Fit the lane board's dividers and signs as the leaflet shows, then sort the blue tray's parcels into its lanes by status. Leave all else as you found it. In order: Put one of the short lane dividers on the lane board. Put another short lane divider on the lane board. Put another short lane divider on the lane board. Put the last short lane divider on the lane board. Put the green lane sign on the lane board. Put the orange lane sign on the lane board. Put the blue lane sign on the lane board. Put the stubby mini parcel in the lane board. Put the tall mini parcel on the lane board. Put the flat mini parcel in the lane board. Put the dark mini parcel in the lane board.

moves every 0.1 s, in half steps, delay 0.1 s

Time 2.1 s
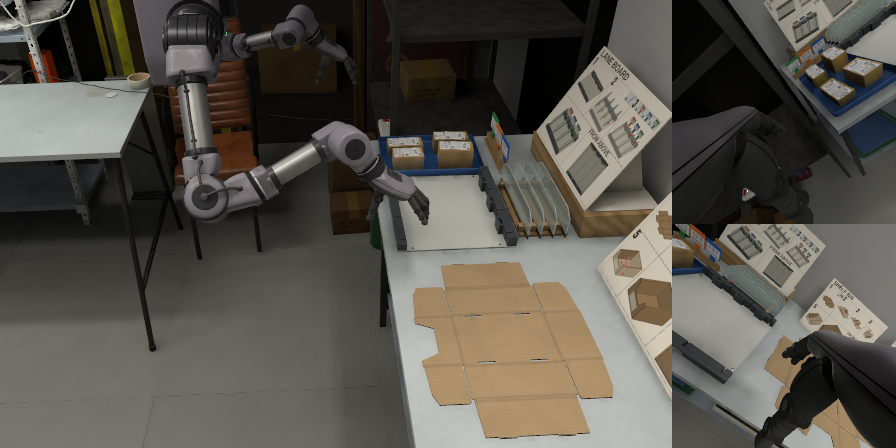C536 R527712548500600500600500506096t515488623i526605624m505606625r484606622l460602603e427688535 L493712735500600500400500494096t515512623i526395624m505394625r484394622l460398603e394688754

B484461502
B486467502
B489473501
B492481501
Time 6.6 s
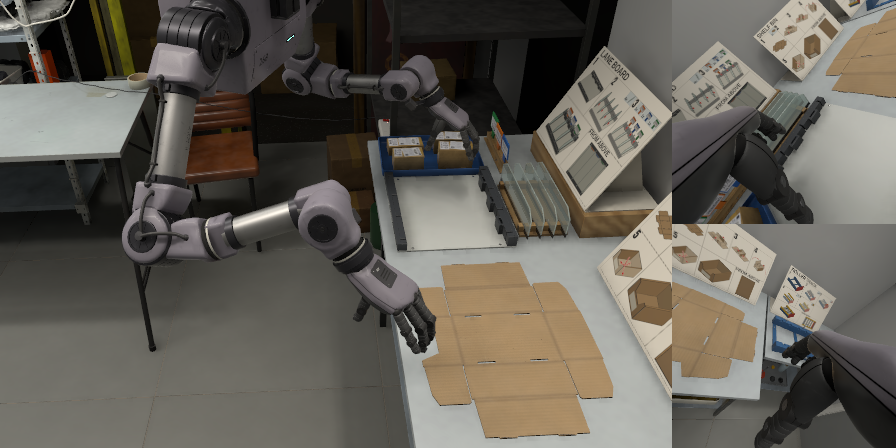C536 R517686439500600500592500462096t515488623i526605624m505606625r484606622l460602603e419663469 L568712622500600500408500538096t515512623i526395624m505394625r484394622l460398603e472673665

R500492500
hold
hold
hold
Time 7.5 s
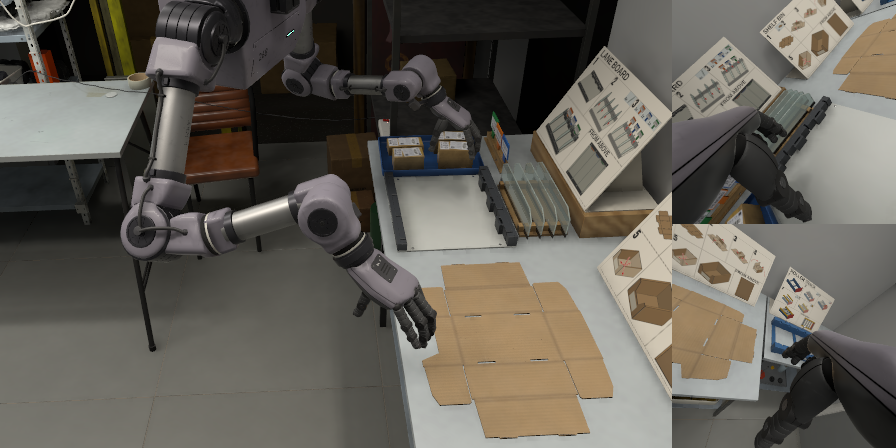C536 R517684440500600500592500462096t515488623i526605624m505606625r484606622l460602603e419661469 L572711622500600500404500527086t515504624i525403626m505402625r485402622l462404606e474675657

L534494497500468500500t500496500i500504500m500505500r500505500l501504502
L531494497500470500500t500495501i500502500m500502500
L527496496502474501500t500485501i500507501m500504500
L518498497503482500500t500499500i500501500m500501500
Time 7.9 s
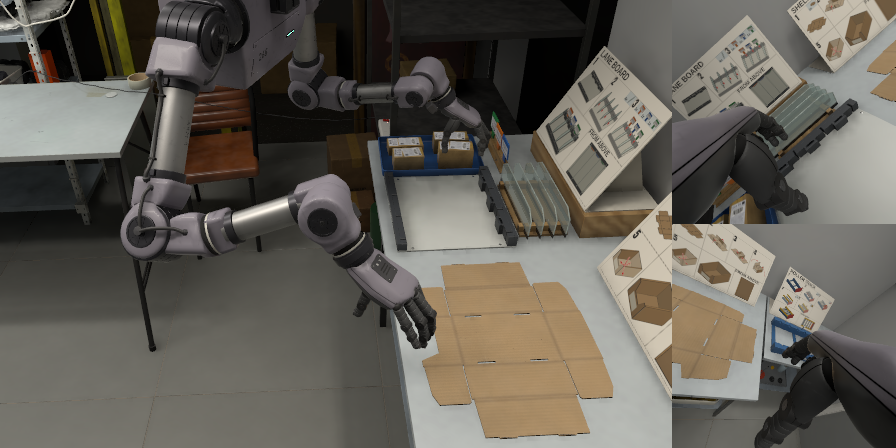C536 R517684439500600500592500462096t515488623i526605624m505606625r484606622l460602603e419661469 L578710621500600499400500504074t515497625i525408626m505408625r485408622l463408608e479679646

L508498499501490498500t500495500i500502500m500502500
L502500501t500507499i500498499m500499500
L502500501
Lm500499500
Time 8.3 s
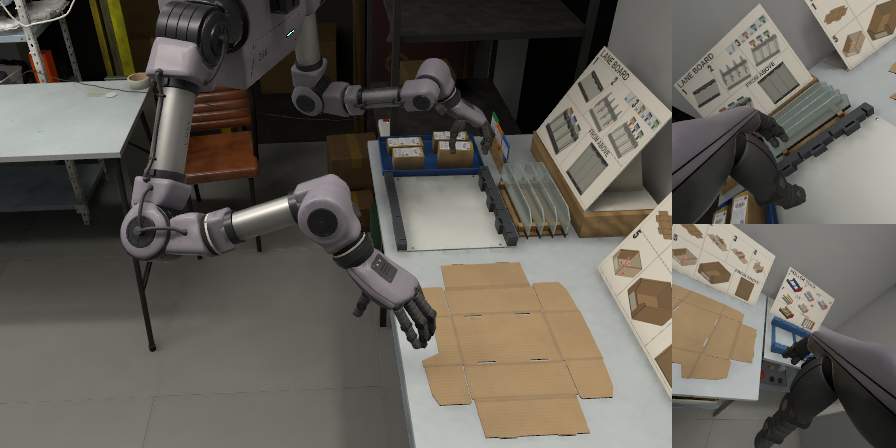C536 R517684439500600500592500462096t515488623i526605624m505606625r484606622l460602603e419661469 L580710621500600500400500497070t515494625i524410626m505409625r485409622l463409608e480679644

hold
hold
hold
L508502496t500498500i500502500m500502500r500502500l500501501
L518506491t500494500i499506500m500505500r500505500l501505501
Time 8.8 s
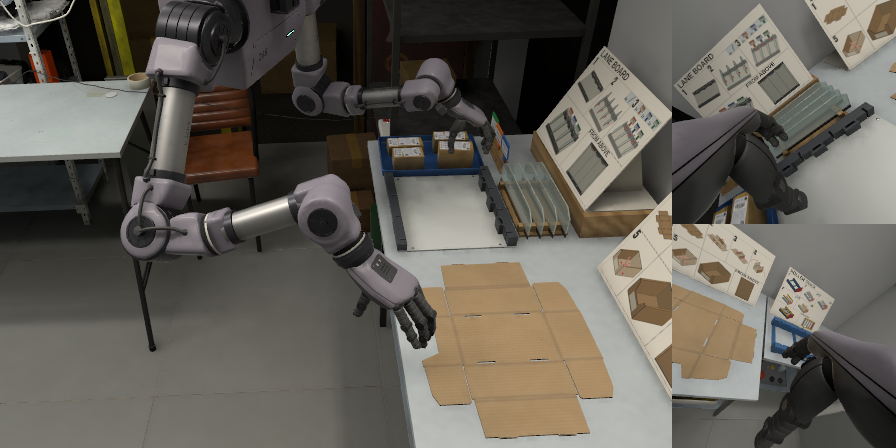C536 R517684439500600500592500462096t515488623i526605624m505606625r484606622l460602603e419661469 L581710621500600500400500497074t515498624i525409625m505408625r485409622l463409608e481679643

L534510482500500497500t500491500i499509500m500508500r501508500l502507501
L546516476501500496500t500489500i499510500m500510500r501510500l502509500
L555518473501500496500t500489500i499510500m500511500r501511500l502509500
L557518473500500494500t500490500i499510500m500511500r501511500l502509500
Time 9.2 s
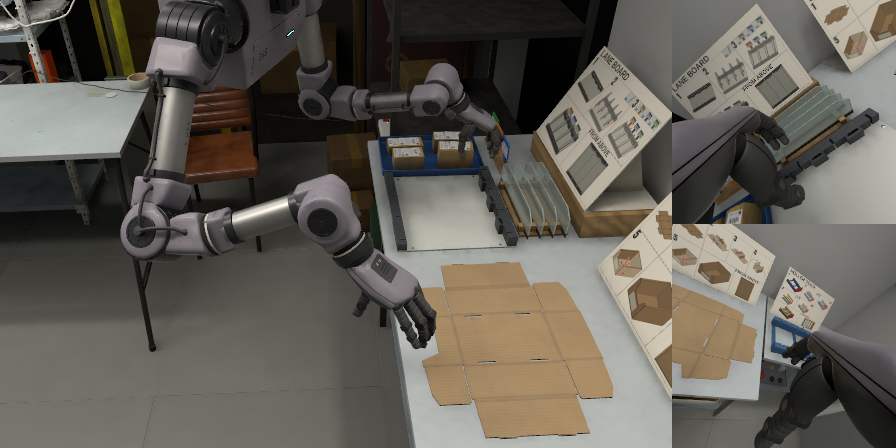C536 R517684439500600500592500462096t515488623i526605624m505606625r484606622l460602603e419661469 L589713617502600500400502498053t515487624i523420625m505418625r486419622l465419609e488680636

L559518474500500494500t500490500i499511500m500511500r501510500l502510500
L557518473t500491500i499511500m500511500r501510500l502510500
L559518471501498496500t500490500i499511500m500511500r501510500l502510500
L557520473500498494500t500491500i500505500m500505500r500505500l501505500
